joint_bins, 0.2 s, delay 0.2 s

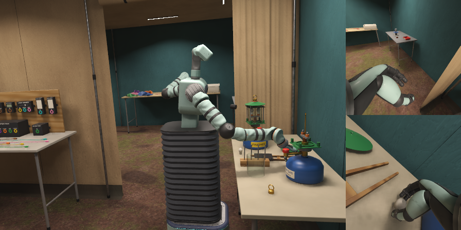R joints 38 32 -29 67 52 -56 37, 603 -241 34, -1 13 -99, 100 6 0, 33, tips 13 16 105, 18 63 106, 3 62 106. L joints -67 23 93 115 124 -86 74, -2 622 387, 65 -19 -74, -8 -98 19, 30, tips 13 -18 104, 18 -61 105, 3 -60 105. Torso joints 262. Base. Camera 244 -1858 638, -20 96 -18, 98 19 -7

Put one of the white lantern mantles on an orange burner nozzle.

128 128 128 128 128 128 128 68 128 134 128 128 123 128 128 123 128 128 128 128 128 128 128 128 96 128 128 128 128 128 128 128 128 128 128 128 128 128
